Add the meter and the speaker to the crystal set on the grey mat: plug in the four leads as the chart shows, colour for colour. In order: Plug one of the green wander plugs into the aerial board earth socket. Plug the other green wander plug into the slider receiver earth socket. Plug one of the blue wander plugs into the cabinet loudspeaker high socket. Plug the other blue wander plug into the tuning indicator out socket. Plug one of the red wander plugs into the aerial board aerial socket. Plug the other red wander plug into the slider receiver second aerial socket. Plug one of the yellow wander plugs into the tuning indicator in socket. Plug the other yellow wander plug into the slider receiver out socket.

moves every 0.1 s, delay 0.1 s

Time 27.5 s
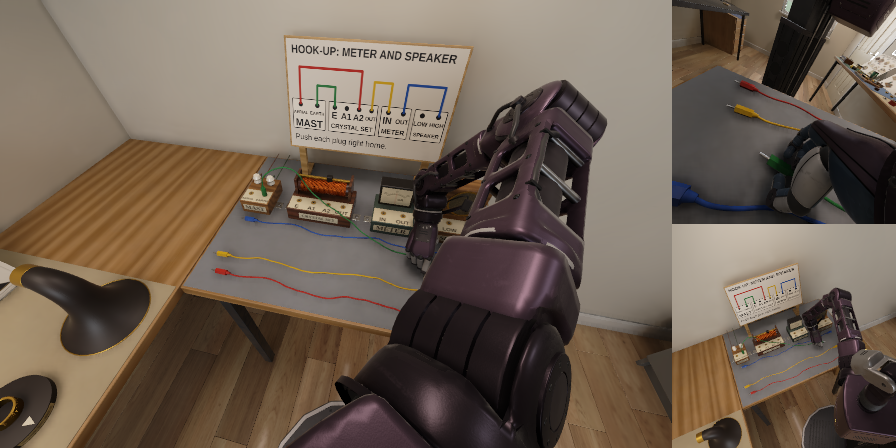C549 R551637339525597493455505411013t514522590i514557592m505536562r491534555l482533550e561541328 E454549

hold
hold
Ri499502501
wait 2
Rt500504500i500497501
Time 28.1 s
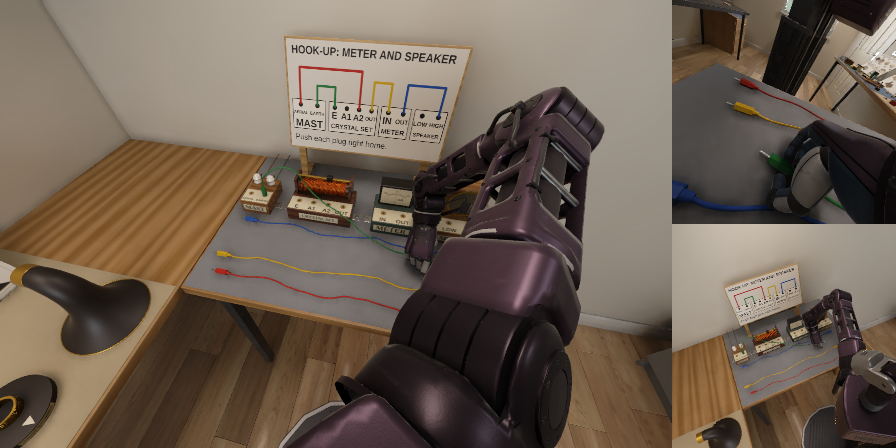C549 R551638339525597493455505411012t514522590i514557590m505536562r491534555l482533550e561543328 E454549

hold
R500501500i500496501
Rt500503500i500496501
Ri500496501
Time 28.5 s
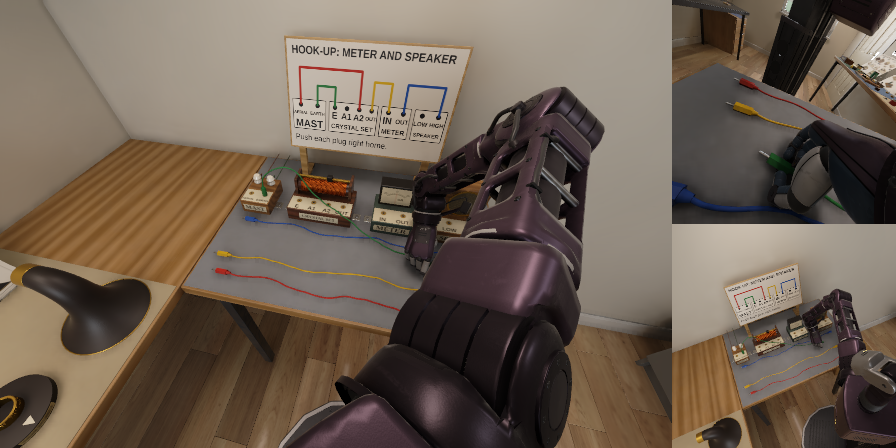C549 R551638339525597493455505411007t514525590i515554591m505536562r491534555l482533550e561543328 E454549

Rt500497501i500496501
Ri500496501
Rt500497500i500496501
Ri500496501
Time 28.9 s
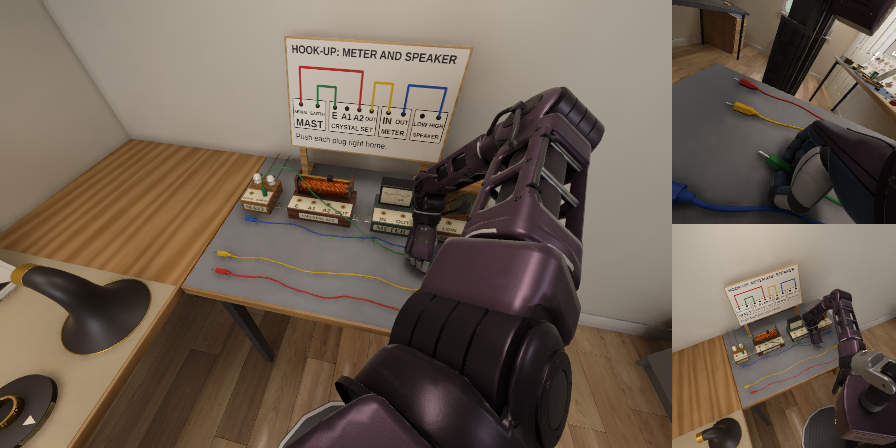C549 R551638339525597493455505411006t514524591i515550591m505536562r491534555l482533550e561543328 E454549

Ri500496501
Ri500496500
Rt500504499i500498499
Rt501509497i501495497m500500498r500500498l500500498
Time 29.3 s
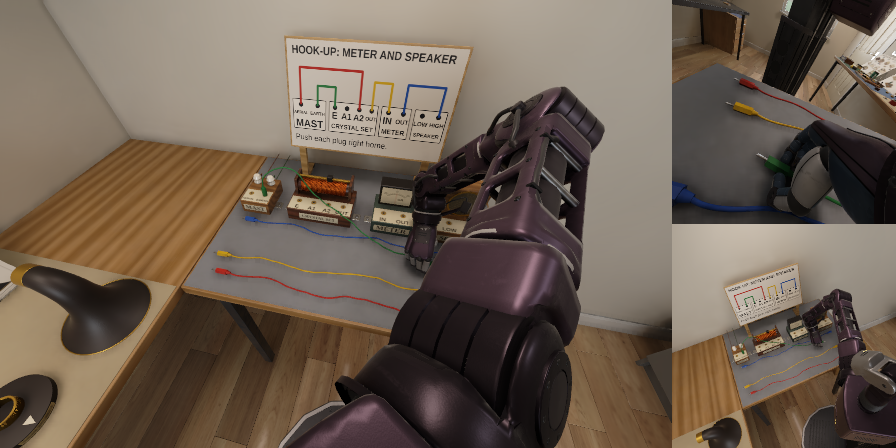C549 R551638339525597493455505411006t514523590i516547591m505536562r491534555l482533550e561543328 E454549

Rt502513494i502491494m500500497l501500498
R500499499t501512495i502490494r500500498
R499495499t501513495i502489494m500500497r500500498l501501498
R499489499t501510496i501490496r500500498
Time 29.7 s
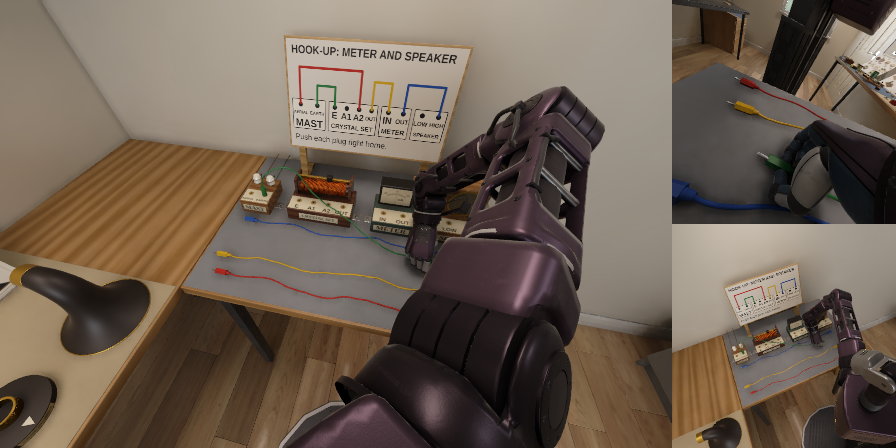C549 R551638339525597493455505411002t514526590i516546590m505536559r491534553l482533548e561543328 E454549

R499484499t501506497i500494498m500500497r500500498l500500498
R499484499t502505498i499496499r500500498l500500498
R500486499i499496498m500500497r500500498
R500490499r500501498l500501498
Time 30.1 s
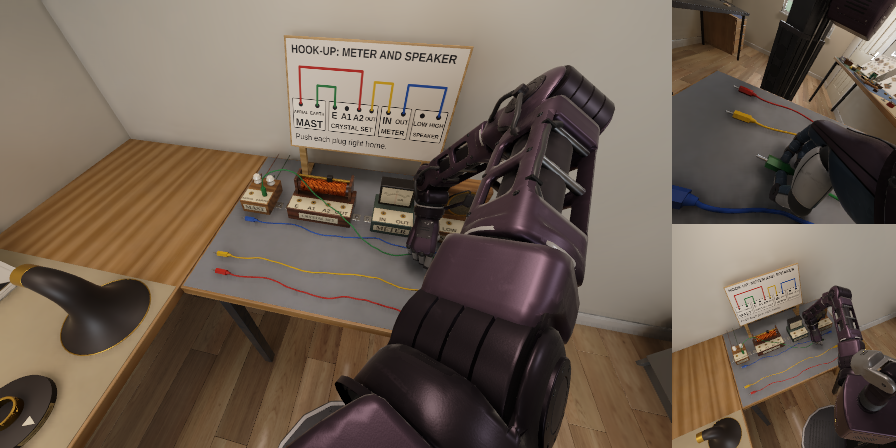C549 R551633339525597493455505411002t514526591i516546591m506536556r491534550l482533545e559537328 E454549

Rr500501498
Rm500501499r500501498
hold
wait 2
Rt502506497m500501499r500501499l500501499
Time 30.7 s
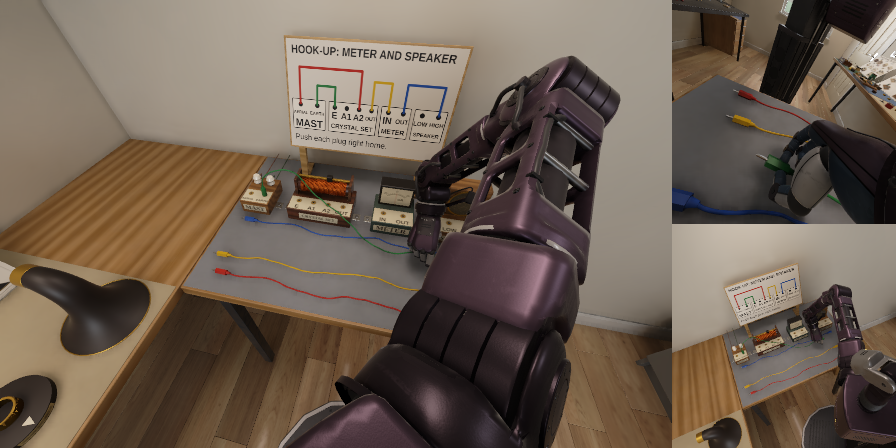C549 R551631339525597493455505411003t514526591i517546591m506537553r492535548l482534544e559535328 E454549

R498500500
hold
hold
hold
